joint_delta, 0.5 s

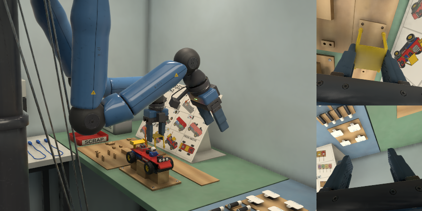R joints 11 -11 134 2 -93 -3, 439 -281 259, 50 -7 -87, 14 99 0, 68. L joints -5 17 72 0 -89 -86, 536 180 72, 0 0 -100, 100 0 0, 48. Torso joints 796. Base. Camera -414 -1189 595, 56 80 -23, 82 -57 2

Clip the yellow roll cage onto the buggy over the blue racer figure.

R500500500500500500500 L396509605500384603490 B500500500
